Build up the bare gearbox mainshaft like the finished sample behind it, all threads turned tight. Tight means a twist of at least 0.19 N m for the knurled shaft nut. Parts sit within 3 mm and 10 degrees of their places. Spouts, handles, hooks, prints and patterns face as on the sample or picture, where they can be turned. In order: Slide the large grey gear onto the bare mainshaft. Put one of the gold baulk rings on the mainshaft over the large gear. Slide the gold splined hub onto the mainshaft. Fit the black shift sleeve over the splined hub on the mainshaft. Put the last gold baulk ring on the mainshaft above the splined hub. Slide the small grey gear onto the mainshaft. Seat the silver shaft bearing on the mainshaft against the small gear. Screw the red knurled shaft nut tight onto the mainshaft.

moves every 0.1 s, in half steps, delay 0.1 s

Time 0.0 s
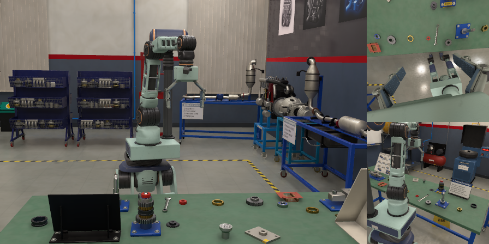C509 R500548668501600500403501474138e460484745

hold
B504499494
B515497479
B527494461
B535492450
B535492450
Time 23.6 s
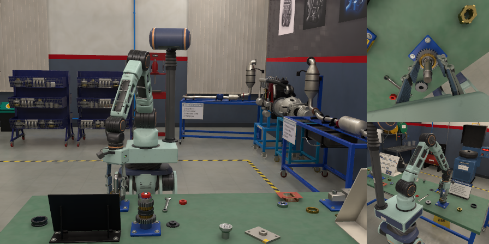C509 R427633640500600499410500543062e445497695

hold
hold
R500492500
R500476500500498500500
R500452500500494500500
R500430500502492500500
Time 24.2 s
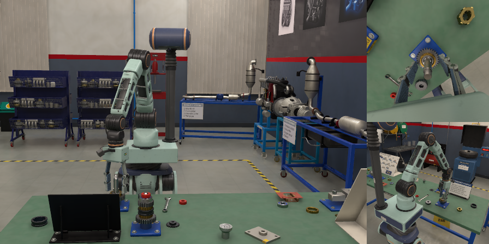C509 R427630640500600499409500542069e446496697

R496412498502492500500
R486402497500490500500
R457418496500490500500
R421454491502490500500
R396492487502490500500
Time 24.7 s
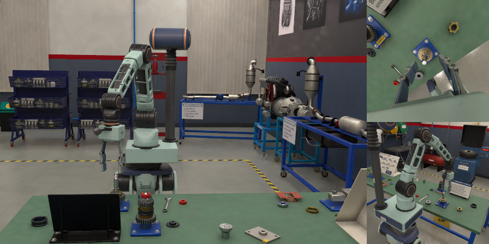C509 R421607639500600499406500534069e445489709

R388518486502490500500
R395536489500490500500
R405554490500490500500
R419572491500490502500
R439590493498490502500
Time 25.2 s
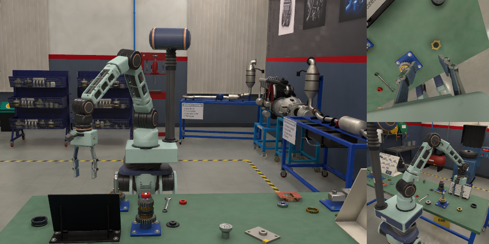C509 R394616636501600501403501524069e434496699

R459594496498492502500
R480584498498494502500
R496566498498494500500
R500548500
R500528500
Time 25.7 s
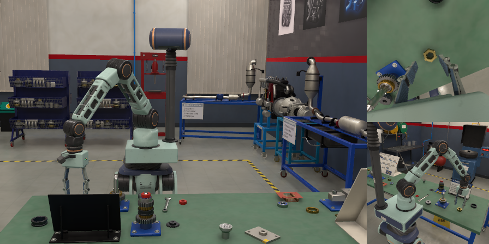C509 R386637635501600500402501518069e424507687

hold
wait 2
R500500500
hold
hold
R492514497
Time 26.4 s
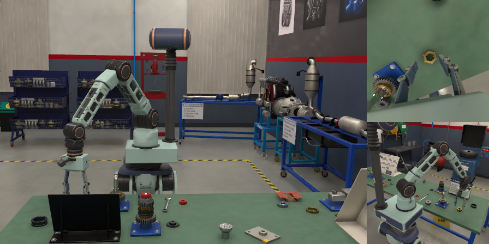C509 R386640635500600500402500518069e423509686

R483526493500502500500
R486532495
R496528498
R502518500
hold
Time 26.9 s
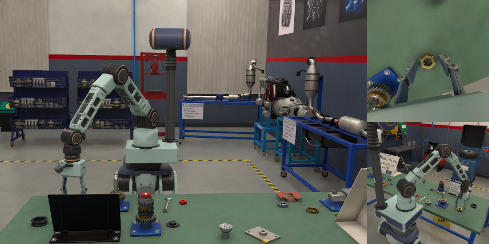C509 R384646634500600500402500519069e420513683

hold
hold
R500500500500500500460
R500500500500500500460
R500500500500500500460
R500500500500500500460
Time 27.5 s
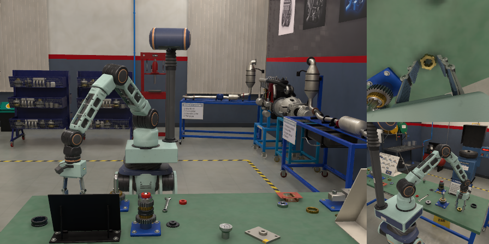C509 R384647634500600500402500519053e420513683

R500500500500500500460
R500500500500500500490
R500500500500500500490
R500500500500500500490
R500492500500502500500
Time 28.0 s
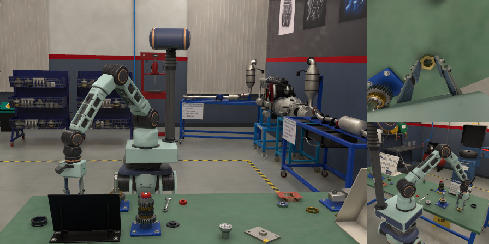C509 R384647634500600500402500519044e420513683

R500476500
R500456500500504500500
R500436500500508500500
R500418500500510500500
R500402500500510500500
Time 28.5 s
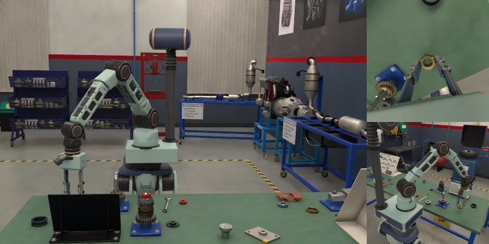C509 R384636634500600500403500523044e423509686

R510396501500510500500
R526400504500510500500
R547410506502510500500
R569428508502508500500
R587450510502508500500
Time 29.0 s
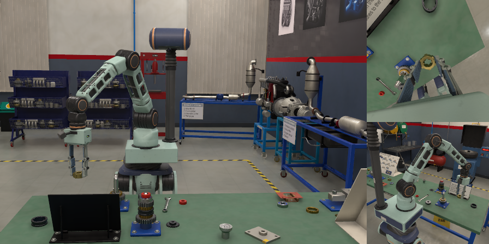C509 R391610635500600499405500532044e432497698

R598466513500510498500
R600482513500510498500
R600490513500510498500
R593500512502508500500
R579510509502506500500
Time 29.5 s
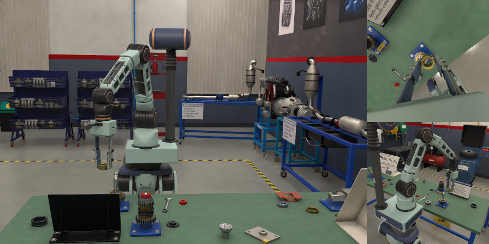C509 R418603639500600499409501541044e443489709

R553520505500504498500
R524524504500502498500
R506520503
hold
hold
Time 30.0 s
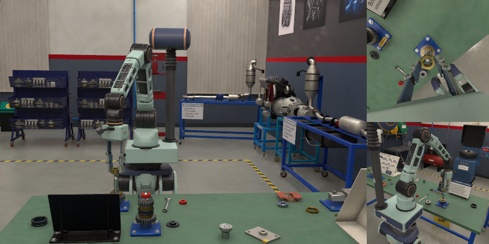C509 R427609640501600500410501543044e447489710

R500498500
hold
hold
R500512500
R500524500
R500528498
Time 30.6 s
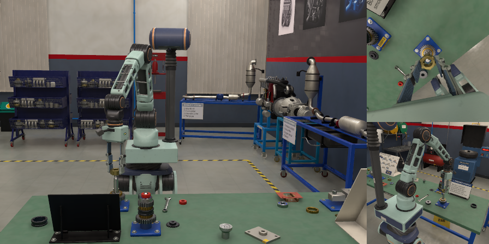C509 R427610640501600500410501543044e446489709

R500524500
R500524500
R500526500
R500534500
R500542500
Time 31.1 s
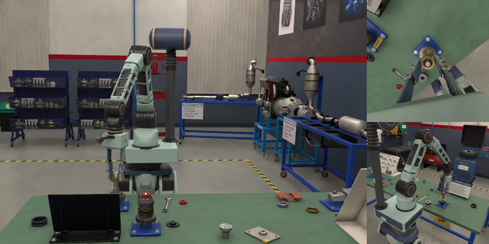C509 R427618640501600500410501543044e446491705

R500538500
R500530502500502500500
R502520502
R502520500
R500520500
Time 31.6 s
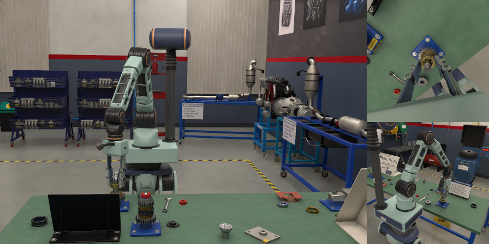C509 R427625640500600499410501544044e446494700

hold
hold
R500520500
R500530500
R500534500
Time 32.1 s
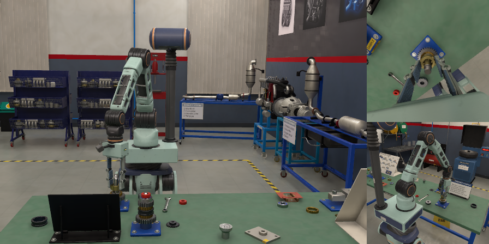C509 R427627640501600500410501544044e445494699

R500532502
R500524502
hold
R500508500
R500500500
R500498500
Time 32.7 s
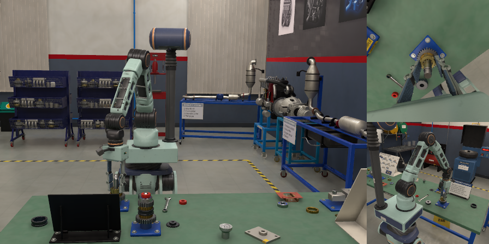C509 R427630640500600499410501544044e445496697

hold
hold
R500498500500500500538
hold
hold
hold
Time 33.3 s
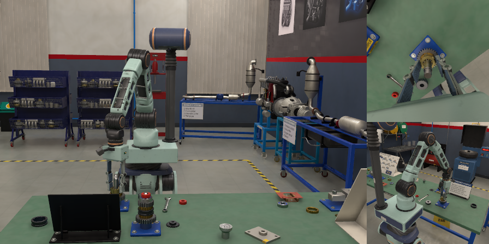C509 R427630640500600499410501544052e445496697

hold
hold
R500492500
R500478500
R500458500
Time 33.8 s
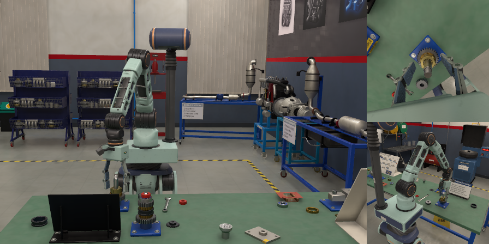C509 R427629640500600499410501544083e445495698

R500438500
R493422495
R483416487
R460432473
R432466456502500500500
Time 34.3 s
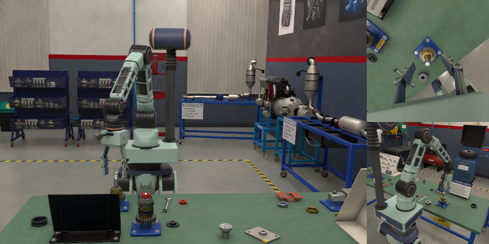C509 R426611639500600499410501544083e446490707

R415498443
R410514440
R413516441
R415516443
R413518441
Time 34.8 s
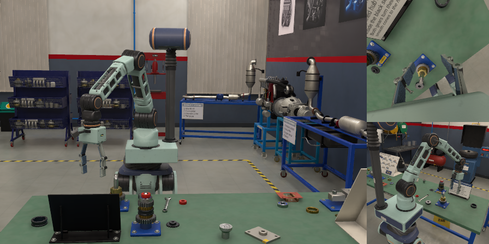C509 R404609625501600500410501543083e438498694

R413520441
R413522441
R415528443
R417536445
R421546447
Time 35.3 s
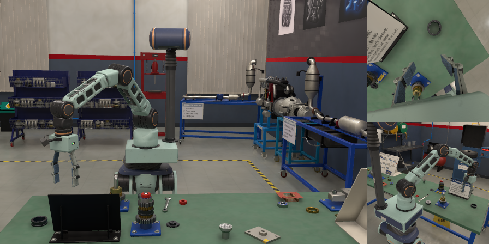C509 R381614609501600501410501543083e424516679

R427558450
R440570459498500502500
R455574470
R472572478
R487558487
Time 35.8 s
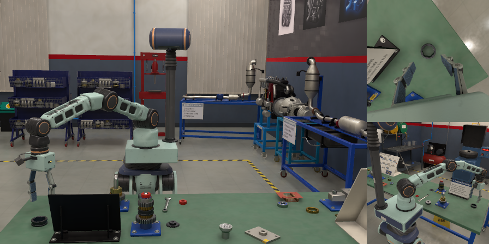C509 R363631598501600501410500543083e410543669

R495542494
R498524498
hold
hold
hold
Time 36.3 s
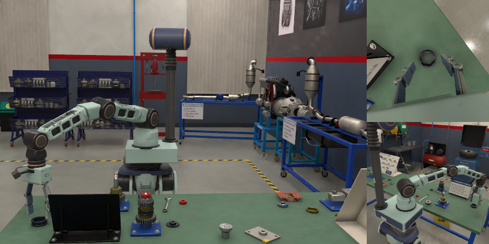C509 R361641596500600500410500543083e408550667

hold
hold
R500514500
R500528498
R500532498
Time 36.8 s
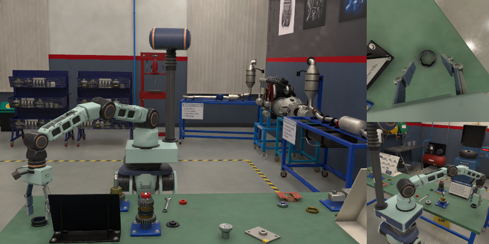C509 R361642596500600500410500543083e408551667

R500526498
R500514500498500498500
hold
R500500500
hold
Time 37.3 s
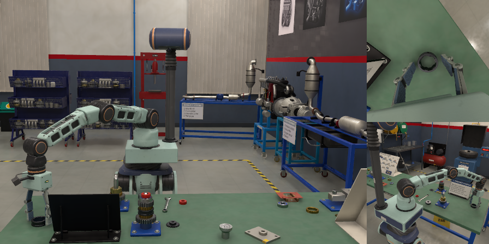C509 R361647596501600499410501543083e407554667

hold
hold
R500500500500500502460
R500500500500500502460
R500500500500500500460
R500500502500500500460
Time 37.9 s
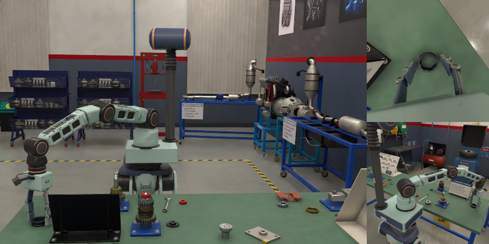C509 R362647595500600499410500543070e408553667

R500500502500500500460
R500500500500500500490
R500500500500500498490
R500500500500500500490
R500492500
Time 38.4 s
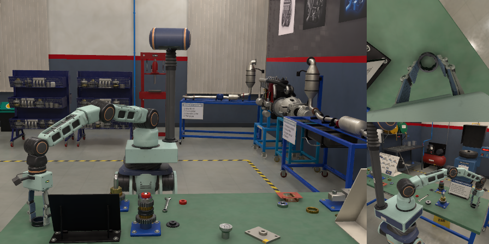C509 R362647596500600499410501543059e407553667

R500476500
R498450500
R500426500500502500500
R504410502
R510398505
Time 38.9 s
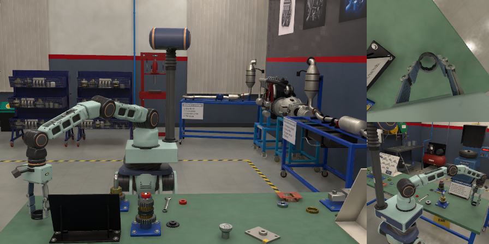C509 R361638596500600499410500544059e408548668

R526398518500502498500
R549406532
R568426544502502500500e563392535
R581446553
R587464559502502500500
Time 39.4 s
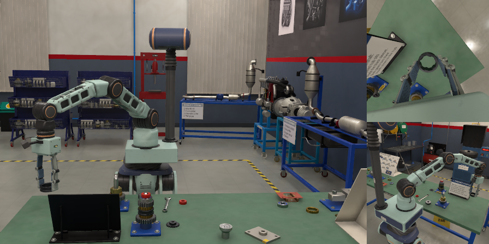C509 R371613602500600498411501545059e418524675

R590476564
R592484564
R594488562502502498500
R594488562
R592488564
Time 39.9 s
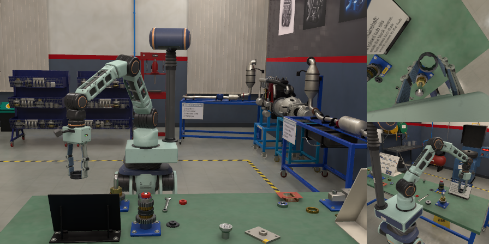C509 R396606619500600498412501547059e435502690

R594488564
R592490562502502500500
R583496557
R570508546502502498500
R549518532
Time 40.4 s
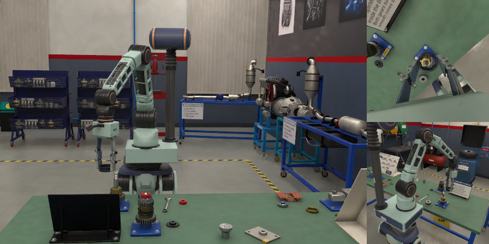C509 R420604635500600498412500548059e445490708

R523524516
R508522505
hold
hold
hold
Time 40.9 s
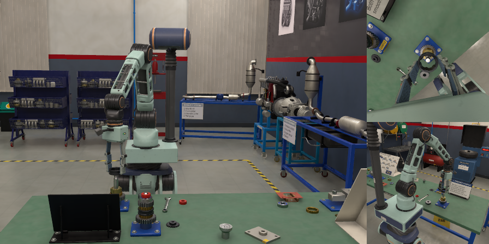C509 R427609640501600499412501548059e447489709

hold
hold
R500512500
R500526500
R500542500
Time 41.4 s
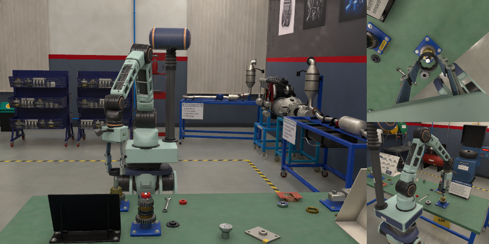C509 R427611640501600499412501548059e447489709

R500552500
R500550500498500502500
R500544500
R502532502
R500522500
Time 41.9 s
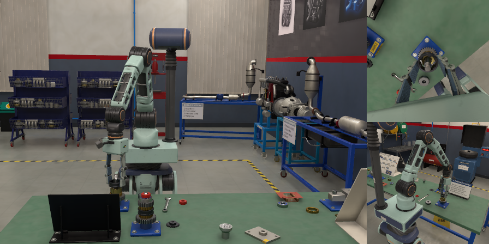C509 R427624640500600499412500548059e447493702

R500520500
R500522502
R500522500
R500518500
hold
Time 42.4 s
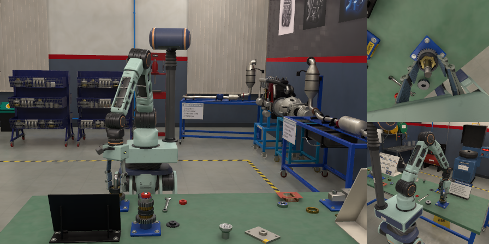C509 R427630640500600499412500548059e446495698

hold
R500502500500500500515
hold
hold
hold
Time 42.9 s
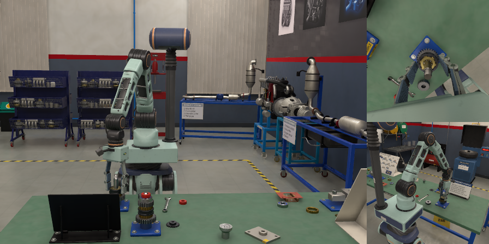C509 R427631640500600499412500548074e446496697

R500496500
R500482500
R500464500
R500442500
R498426500
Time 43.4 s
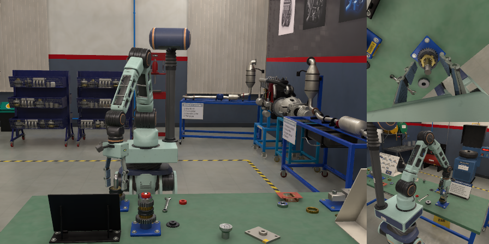C509 R427625640500600499412501548074e446494699

R498416500
R500416498
R500432500
R500452500
R500476500
